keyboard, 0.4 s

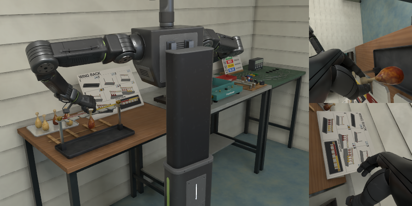R 71 474 1856, -29 82 49, -93 -37 7, 50, tips 12 8 105, 20 71 105, 5 70 105, -8 34 55, -18 33 50. L -325 496 1359, -7 75 66, -99 0 -11, 7, tips 12 -25 104, 13 -50 105, 5 -38 53, -9 -36 47, -18 -35 43. Base. Camera 1534, -1 32 95, 100 2 0

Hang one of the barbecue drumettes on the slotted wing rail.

R> x1 L> a5 f4 w6 x7 thumb 0 7 3 index -1 -8 3
